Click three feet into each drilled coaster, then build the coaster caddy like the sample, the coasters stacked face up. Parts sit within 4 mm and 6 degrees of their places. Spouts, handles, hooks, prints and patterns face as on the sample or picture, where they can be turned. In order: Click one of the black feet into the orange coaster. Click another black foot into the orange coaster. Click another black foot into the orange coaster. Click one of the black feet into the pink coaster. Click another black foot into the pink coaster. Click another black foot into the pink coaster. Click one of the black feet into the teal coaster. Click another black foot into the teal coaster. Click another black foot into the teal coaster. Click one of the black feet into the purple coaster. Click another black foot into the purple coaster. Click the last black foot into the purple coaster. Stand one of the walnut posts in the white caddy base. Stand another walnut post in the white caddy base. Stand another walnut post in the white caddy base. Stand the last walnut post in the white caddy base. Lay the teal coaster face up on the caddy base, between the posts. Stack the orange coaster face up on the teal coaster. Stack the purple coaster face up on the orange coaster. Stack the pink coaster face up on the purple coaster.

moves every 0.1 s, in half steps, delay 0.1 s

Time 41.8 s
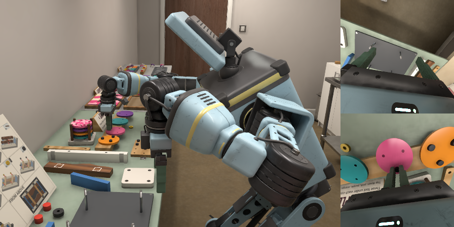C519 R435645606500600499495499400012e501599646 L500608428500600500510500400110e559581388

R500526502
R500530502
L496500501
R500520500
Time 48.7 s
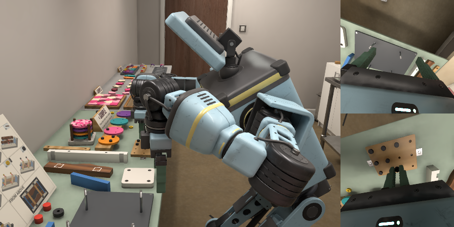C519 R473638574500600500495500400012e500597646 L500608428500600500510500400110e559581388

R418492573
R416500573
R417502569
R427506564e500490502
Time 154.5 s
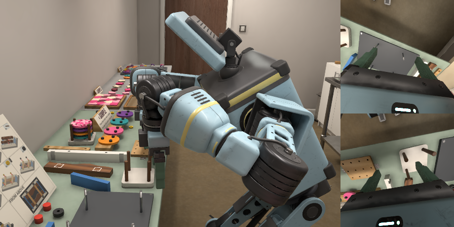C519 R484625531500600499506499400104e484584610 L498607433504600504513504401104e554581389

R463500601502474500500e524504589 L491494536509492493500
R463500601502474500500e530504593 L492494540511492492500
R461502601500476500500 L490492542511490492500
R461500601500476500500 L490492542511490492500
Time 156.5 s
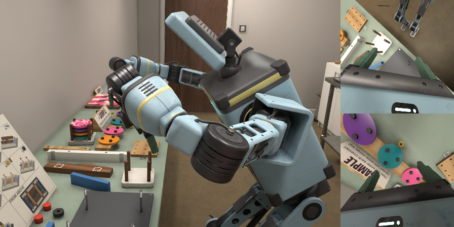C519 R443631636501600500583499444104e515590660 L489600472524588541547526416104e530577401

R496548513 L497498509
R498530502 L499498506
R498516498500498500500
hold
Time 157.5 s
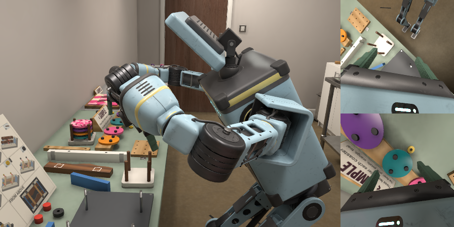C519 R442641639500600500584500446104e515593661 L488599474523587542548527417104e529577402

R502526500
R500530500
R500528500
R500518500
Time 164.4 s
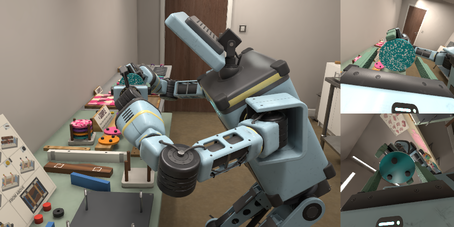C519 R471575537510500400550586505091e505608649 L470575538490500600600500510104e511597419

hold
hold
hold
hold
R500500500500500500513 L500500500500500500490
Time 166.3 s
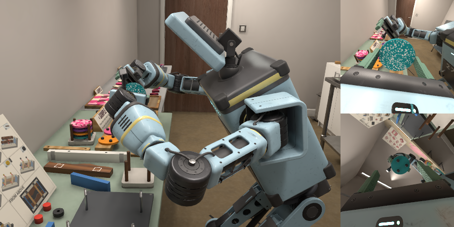C519 R464584554492519402567574509104e517601661 L474582523508519598598517489091e515598414

R478534515523524480500e507464509 L509526493477524522500
R478536515523524478500e505466507 L509528493477524520500
R478534515523524478500e503470506 L507528493477522520500
R478536515523524478500 L507528493477522520500
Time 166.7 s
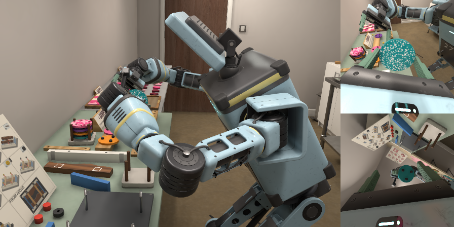C519 R459592558479537410579561507104e518595663 L475588522520538590591528468091e512595418

R478534517523524478500 L507526491477522522500
R480536517523522478500 L507528491477522522500
R480534517523522480500 L506526489477522522500
R480534517523524480500 L504526489477522520500
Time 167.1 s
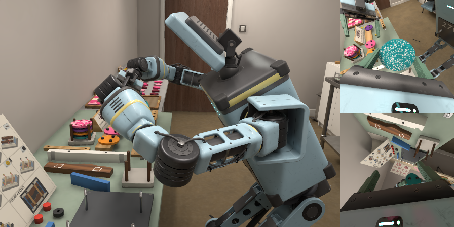C519 R455599561472556422588547503104e516591661 L477594519527556578579534449091e509590422

R480534517523524478500 L504526489479522519500
R481534519521524479500 L504528489479522519500
R481534519521524479500 L504526489477524522500
R483534519523524478500 L504524489477524522500
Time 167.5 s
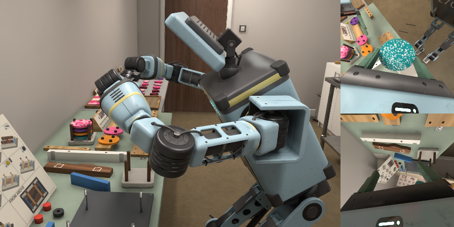C519 R450607565470572437594533492104e512588658 L478600517529572563563535431091e506586426

R485534519523524478500 L504524489477522520500e493470517
R483532519523522480500 L504526487477522520500
R485532519523522480500 L502526488477522522500
R485534519523524478500 L502526488477522520500
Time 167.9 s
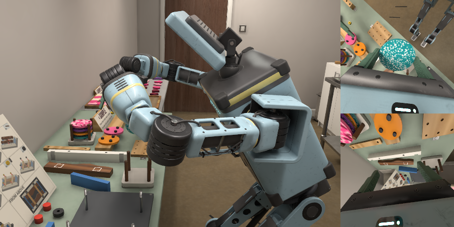C519 R447614569473586456596520481104e507585653 L479605515526586544545530416091e505581429

R485532519523524478500 L500522488479522519500
R485532519523522478500 L500524490479522521500
R487530518523522480500 L502524488477522522500
R487532518523524480500 L502522488477522520500
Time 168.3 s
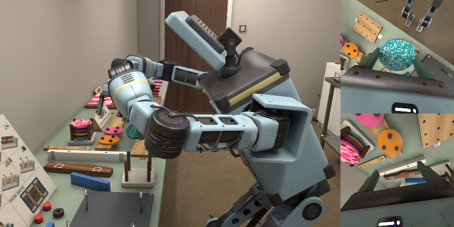C519 R444621573482595475594509467104e501583646 L479611512518595525526520406091e503578432

R487534520521524481500 L500524488477524520500
R487540520521524479500e474492463 L500532488477522520500e495494509
R487546518521522479500 L500538490479522519500e496496511
R490554514520518483500 L501550492482518517500e497504505
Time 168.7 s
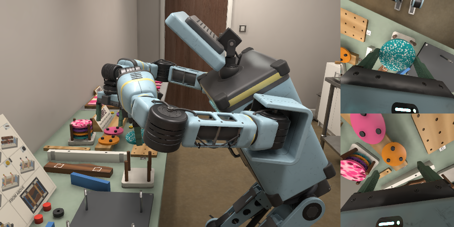C519 R441629577495600493587501451104e495582638 L479617510506600507508506400091e502577435

R494560511514514488500 L499554494488514512500e494510503
R497554507509508493500 L499550496493508507500
R498534502 L500532498
R500516500 L500516498
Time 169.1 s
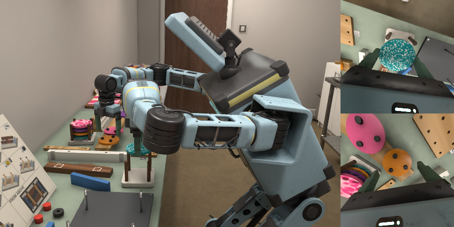C519 R440640579501600500584499446104e492586634 L479627509500600500501500400091e502579436

hold
hold
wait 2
R500508500 L500504500
R500516500500502500500 L500510498
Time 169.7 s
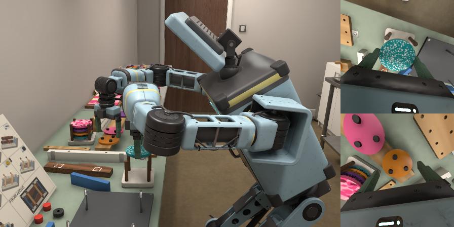C519 R440641579501600500584500446104e492586634 L479628509500600500501500400091e502580435

R500526500 L499516496500498500500
R500532500 L499518496
R500528500 L500518498
R500518500 L500520500
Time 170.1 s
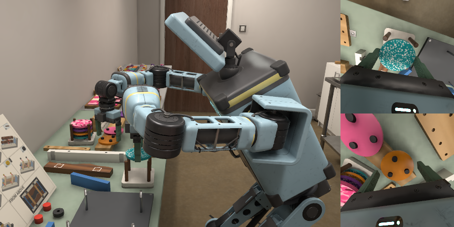C519 R440646579501600500584499445104e492589634 L479632508500600500502500400091e502582435

R500508500 L500526500
L500534500
L500540500
L500544500
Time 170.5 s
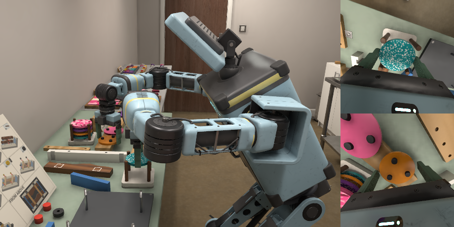C519 R440648579501600500584499445104e492590634 L479638508500600500502500400091e501586435

L500542500
L500538500e500514500
L500530500
L500520500
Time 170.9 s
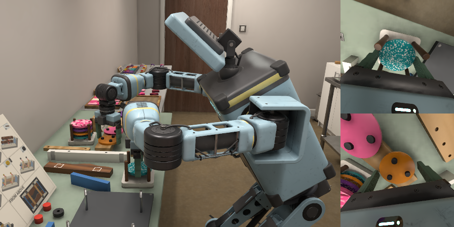C519 R440648579501600500584500445104e492590634 L479647508500600500502500400091e501590435

R500502500 L500512500
L500506500
hold
hold
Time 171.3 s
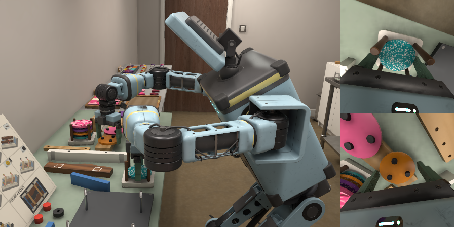C519 R440648579501600500584499445104e492590634 L479649508500600500502500400091e501590435

L500500500
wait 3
R500500500500500500480 L500500500500500500513
hold
hold
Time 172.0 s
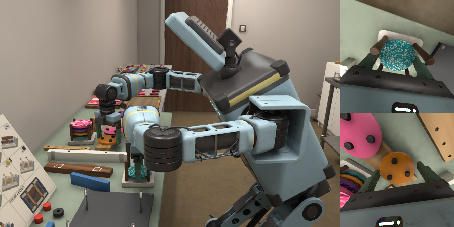C519 R440648579501600500584499445091e492590634 L479649508500600500502500400101e501590435

hold
hold
hold
R500488500500500500490 L500488500
R500472500 L500474500
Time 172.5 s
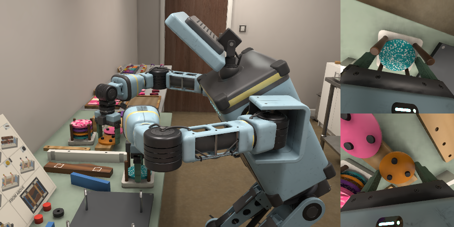C519 R440647579501600500584499445091e492589634 L479648508500600500502500400104e501590435

R500448498498500502500 L500448500
R501432496497496505500 L500426500
R507424491491490509500 L498408500
R510428486484484515500 L500400500502498498500e504448501
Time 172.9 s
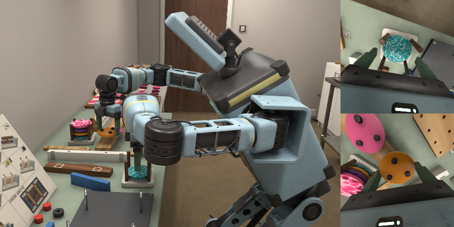C519 R440634578497600497585501448091e494585636 L478633508500600500502500400104e502583435

R512444484480480517500e526484539 L501406504509490491500e504452499
R511460482479478519500 L501422506516484483500
R511468480479478519500 L499444506521480481500
R513472480478478517500 L499464508521478481500
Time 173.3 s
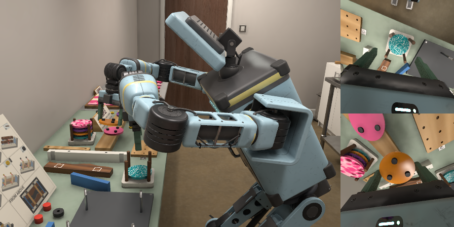C519 R443624574484597481592507461091e499583644 L479616509509599511512510401104e503577434

R513472480481478519500 L501476508521478481500
R513470482481478519500 L501478510523478480500
R513470482479478519500 L499476508523478480500
R513470482479480519500 L499476508521478479500
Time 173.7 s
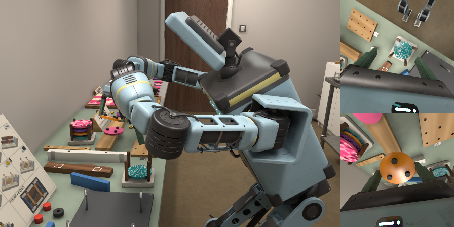C519 R446618570476590463596516475091e504585650 L479610511520593530531523408104e504580430

R515470481479480519500 L499476508521478479500
R515468481481478519500 L498476510521478481500
R515468481481478519500 L497476509521478481500
R515468480478478517500 L499474508523478480500
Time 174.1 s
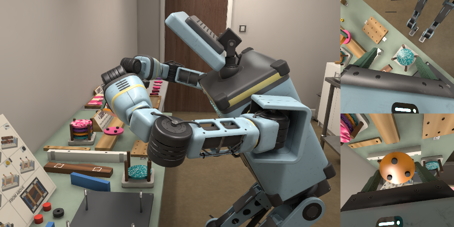C519 R449611566470579446595527487091e509587656 L478605513527584548549531419104e506583427

R515468481478478517500 L499476508523478480500
R515468481479478519500e523506521 L497474509523478480500
R517468481479478519500 L495474509521478481500
R518466483479480519500 L495472507521478481500e513512480
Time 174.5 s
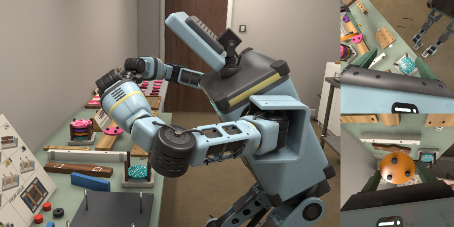C519 R452604562470565430592539497091e514589659 L478599514529570566566535434104e508588423

R518466483481480519500 L497474509521478481500
R518468483481478519500 L497474507523478480500
R517468481479478519500 L495474507523480480500
R518468483479478519500 L495472507523480480500
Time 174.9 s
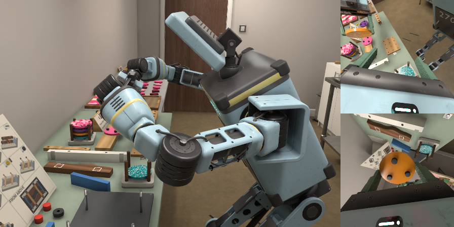C519 R456597558474549417585552504091e516592662 L477594516526554580581534452104e511591418

R520468483479478519500 L495472507521478481500
R520466483479478519500 L493472505521478481500
R520466483479478519500 L493472505523478478500
R520468485481478519500 L493472505523478480500
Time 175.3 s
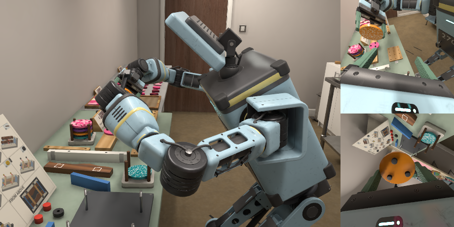C519 R461590555482532407575565508091e517597662 L475588517519536591592527471104e514595415

R522468485481480519500 L495474505521478481500
R522466485479480519500 L493472505521478481500
R522466483479478519500 L493472505523478480500
R521468481479478519500e483526482 L491472507523478480500
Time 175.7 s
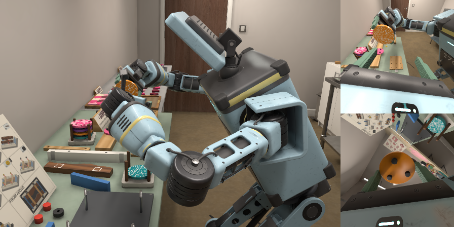C519 R465583552494516402564577509091e515602660 L474582518507518598598516490104e518599411

R522468472479478519500e478524477 L490474514521480481500
R523470466480480517500 L491474522522480483500e502516502
R520476457486484514500 L491478536518482485500e492512511
R515484449489488510500 L491484546514488488500e482500517
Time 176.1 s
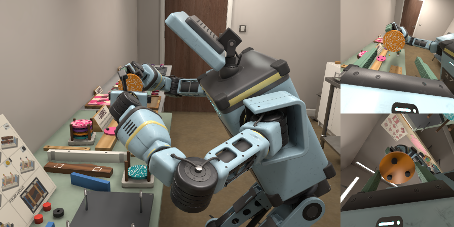C519 R470577544507503400552585506091e510607654 L472576523494503600600503506104e519602411

R510490456 L494490543507494493500e481494519
R506496471498498502500 L497498531502496498500e484494517
R504498485 L498500516e491496509
hold
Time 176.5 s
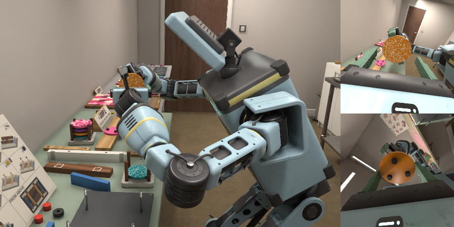C519 R471575537510501400550587505091e505608649 L471575530490500600600500510104e515601414

hold
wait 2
L499500508
L499500518
L499500531
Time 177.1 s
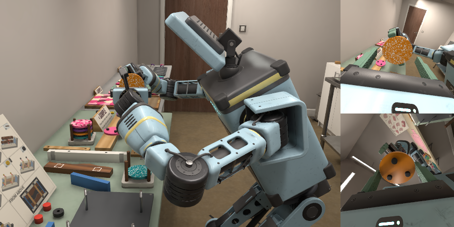C519 R471576537510501400550587506091e505608649 L471575532490500600600500510104e514600415

L497500537
L497502533
L497500523
hold
